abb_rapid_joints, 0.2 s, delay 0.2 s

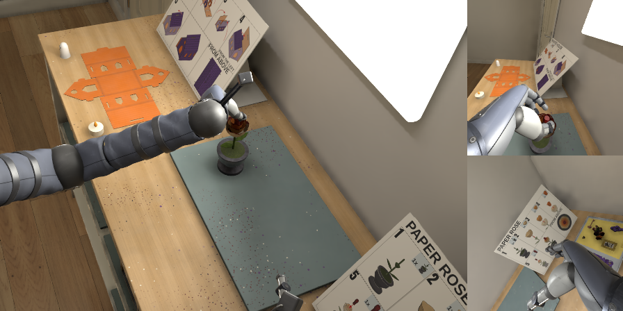R joints 49 43 -35 135 30 -103 151, 537 -182 287, 71 56 -42, 39 -81 -44, 96, tips 15 -12 123, 21 106 124, 4 106 125, -13 107 122, -28 104 102. L joints 52 20 -30 82 -12 -96 117, 725 312 207, 71 0 -71, 0 -100 0, 14, tips 15 -27 124, 15 -67 125, 7 -43 74, -10 -40 66, -22 -39 59. Torso joints 674. Base. Camera 176 -399 1034, 42 53 -74, 85 -52 10
T_ROB_R: MoveAbsJ [48.6,43.1,-35.1,135.1,30.0,-103.0,150.9], vmax, fine, tool0;
T_ROB_R: g_MoveTo 96.0;
T_ROB_R: Set_thumb [14.9,-12.0,123.1];
T_ROB_R: Set_index [21.1,105.6,124.2];
T_ROB_R: Set_middle [3.9,106.3,125.3];
T_ROB_R: Set_ring [-12.6,106.7,121.6];
T_ROB_R: Set_little [-28.1,104.3,102.2];
T_ROB_L: MoveAbsJ [51.8,19.9,-29.7,82.2,-12.2,-95.7,116.7], vmax, fine, tool0;
T_ROB_L: g_MoveTo 13.7;
T_ROB_L: Set_thumb [14.8,-26.6,124.1];
T_ROB_L: Set_index [15.2,-67.1,125.4];
T_ROB_L: Set_middle [6.7,-43.5,73.6];
T_ROB_L: Set_ring [-9.6,-40.0,65.6];
T_ROB_L: Set_little [-21.7,-39.0,59.3];
Set_torso [673.7];
Set_base [0.0,0.0,0.0];

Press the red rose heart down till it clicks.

T_ROB_R: MoveAbsJ [48.7,43.0,-35.1,135.1,30.0,-103.1,150.9], vmax, fine, tool0;
T_ROB_L: MoveAbsJ [52.8,17.6,-30.6,81.9,-13.5,-97.5,117.1], vmax, fine, tool0;
T_ROB_L: g_MoveTo 13.6;
T_ROB_L: Set_thumb [14.9,-26.7,124.1];
T_ROB_L: Set_index [15.1,-67.3,125.4];
T_ROB_L: Set_middle [6.2,-43.5,74.1];
T_ROB_L: Set_ring [-9.7,-39.8,65.6];
T_ROB_L: Set_little [-21.5,-39.0,58.9];
Set_base [0.1,0.0,0.0];
